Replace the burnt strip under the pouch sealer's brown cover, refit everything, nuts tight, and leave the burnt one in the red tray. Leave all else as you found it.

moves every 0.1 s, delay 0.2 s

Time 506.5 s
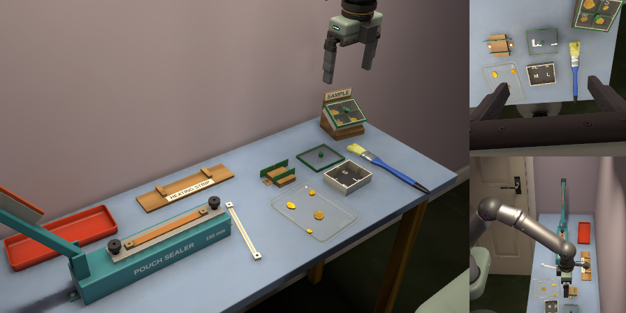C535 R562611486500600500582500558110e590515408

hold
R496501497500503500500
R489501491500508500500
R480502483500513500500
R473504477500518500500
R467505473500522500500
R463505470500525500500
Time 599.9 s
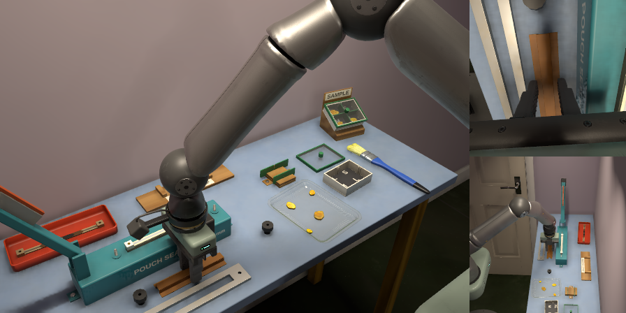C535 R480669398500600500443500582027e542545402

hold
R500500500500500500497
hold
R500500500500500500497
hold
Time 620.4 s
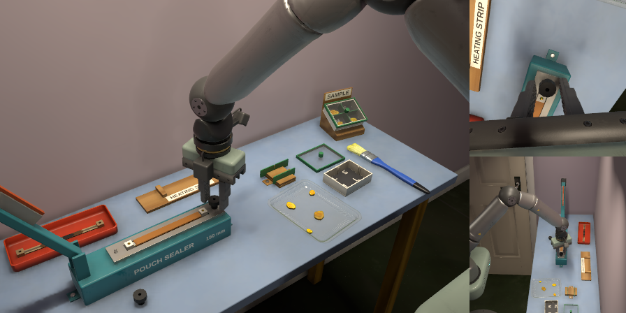C535 R491653427500600500591500458032e545532390

R500500500500442500500
R500500499500442500500
R500500500499442500500
R500500501499443500500
R500500500500442500500
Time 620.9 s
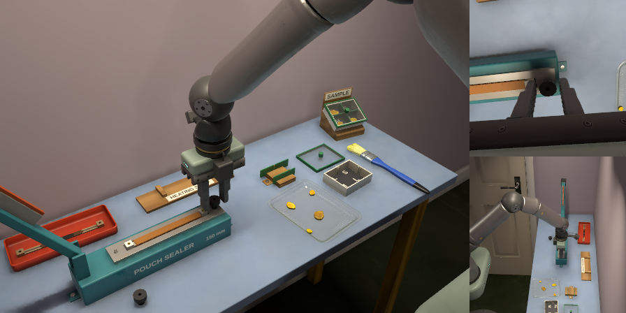C535 R491653427500600500584500554032e552533401

R500500499500442500500
R500501500500442500500
R500500501500442500500
R500500500499442500500
R500500500499442500500e512510521
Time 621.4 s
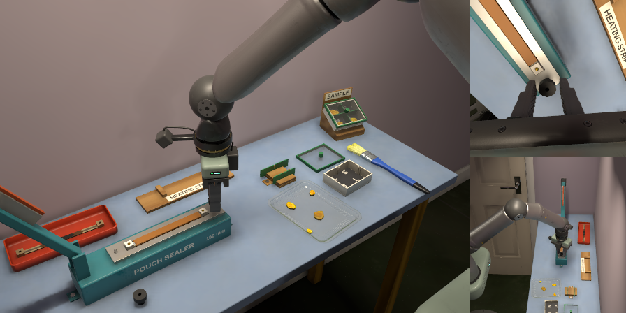C535 R491653427500600500478500598032e557535411

R500500500500442501500
R501500499500442500500
R500500500500442500500
R499501501500442500500
R500500500500442500500
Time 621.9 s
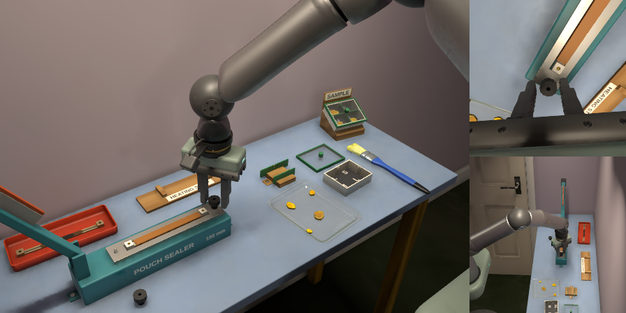C535 R491652427500600500403500523032e563540421

R500500499500443500500e510514517
R500500500500449500500
R500500501499458500479
R500500500499476500500
R500500500500492500500
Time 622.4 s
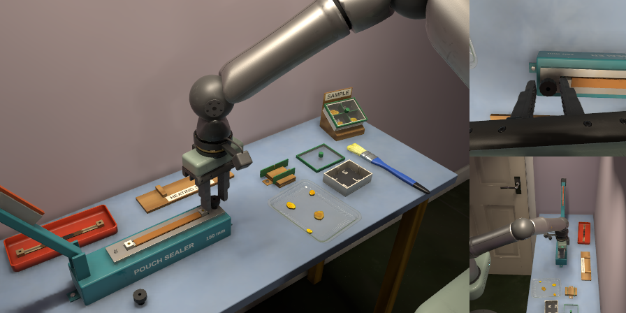C535 R491652427500600500430500428032e568547429

hold
hold
hold
R501501500500518500500
R501501500500537500500
R501501500500549500500
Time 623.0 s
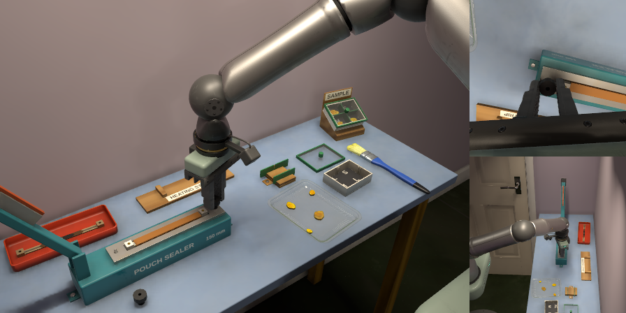C535 R491652427500600500441500419022e569549431

R501501500500555500500
R501501500501558499500
R501501500500559499500e491489485
R500501500500558499500
R500501500500558499500
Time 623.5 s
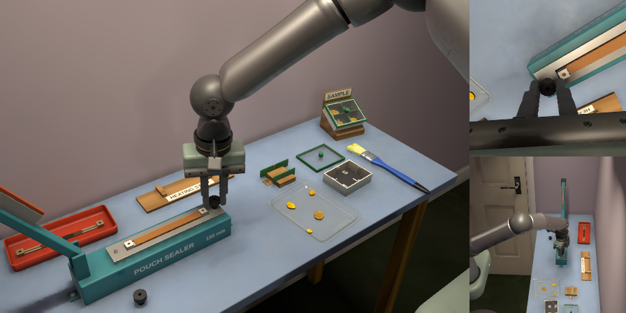C535 R491652427500600500400500497022e565542424

R500501500500558499500
R500501500500558499500
R500501500500558499500
R500501500500558499500
R500501500500558499500
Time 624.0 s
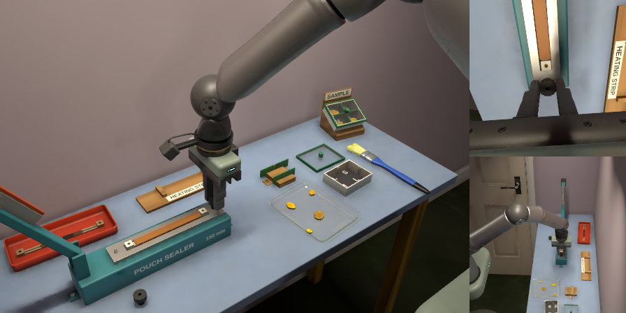C535 R491652427499600500453500588022e560536414

R500501500500558499500e490497485
R500501500500558499500
R500501500500558499500
R500501500500559500500
R500501501500558500500
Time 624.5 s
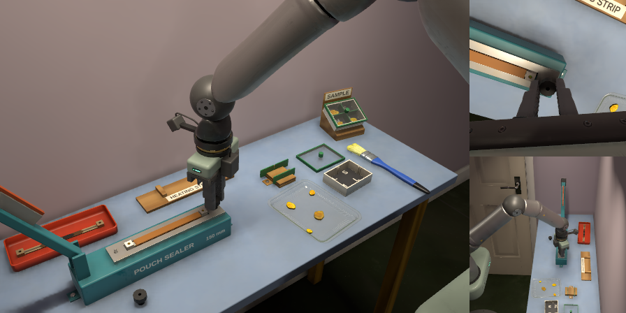C535 R491652427500600500549500587022e554533405

R500501501500558500500
R500501501500558500500
R500501501500558500500
R500501501500558500500
R501501501500558500500
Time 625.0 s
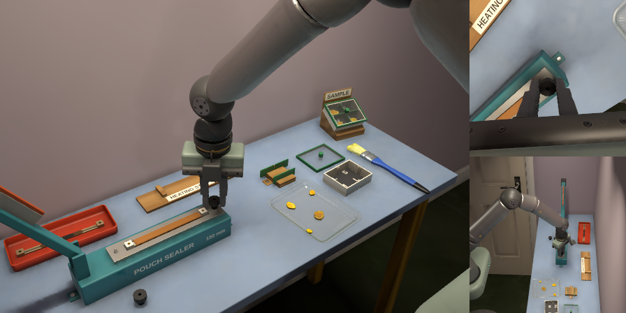C535 R491652427500600500600500494022e548532394

R501501501500558499500
R501501501500558499500
R501501501500557499500
R501501500500551499500
R501501500500542499510
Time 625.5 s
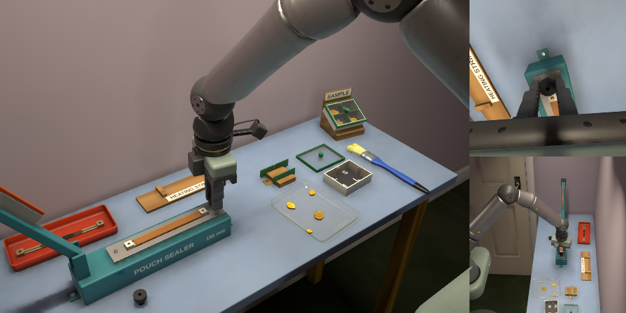C535 R491652427499600500539500408022e542533384

R501501500500524499509e496503495
R500501500500508499500
hold
R500500499500497500500
R500500499500482500500
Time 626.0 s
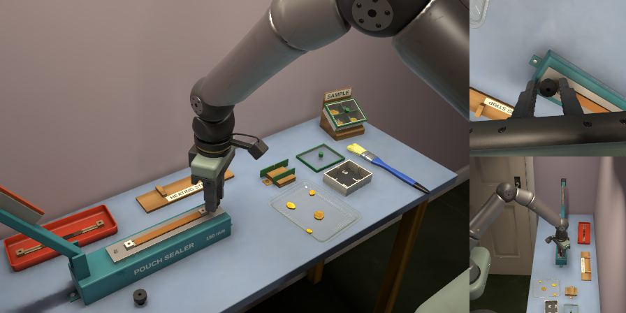C535 R491653427500600500468500405031e539535379

R500500500500465500500
R500500500500452500500
R500500500500445500500
R500500500500442500500
R500500500499442500500
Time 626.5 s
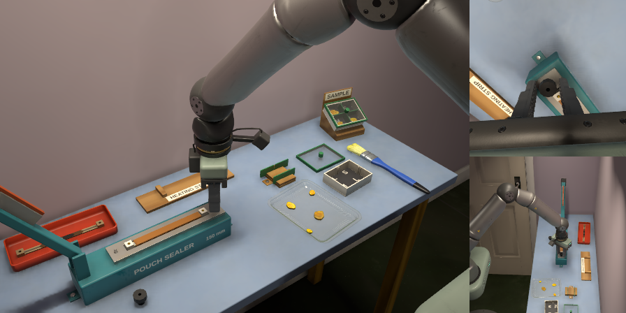C535 R491653427500600500503500400031e541533383

R500500500499442500500
R500500500500442500500
R500500500500442500500
R500500500500442500500
R500500500500442500500
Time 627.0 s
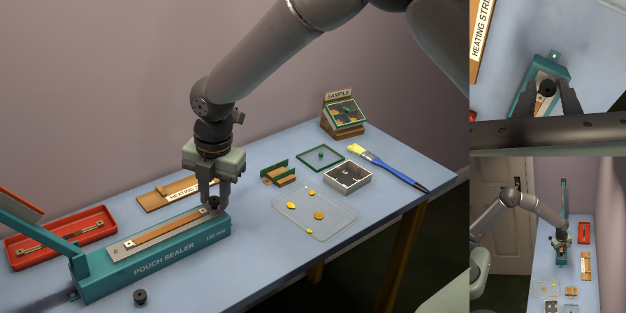C535 R491653427500600500595500468031e547532393

R500500500500442500500
R500500500499442500500e512504522
R500500500499442500500
R500500501500442500500
R500500500500442500500
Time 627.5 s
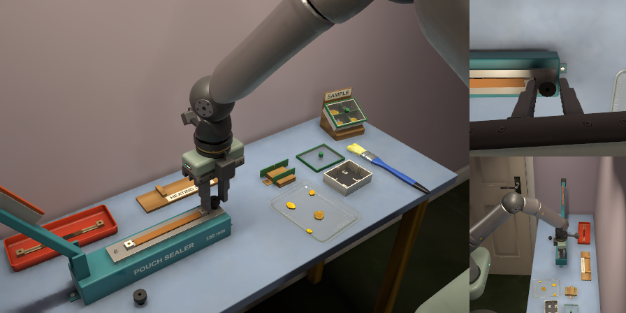C535 R491653427500600500578500563031e553533403

R500500500500442500500
R500500500500442500500
R500501499500442500500
R500500500500442500500
R501500500500442500500e512510520
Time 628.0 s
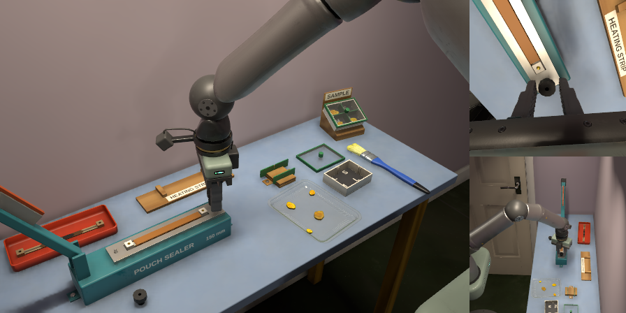C535 R491653427500600500467500594031e558536413

R501500500500442500500
R500500501500442500500
R499500500500442500500
R500500500499442500500
R500500500499443500500
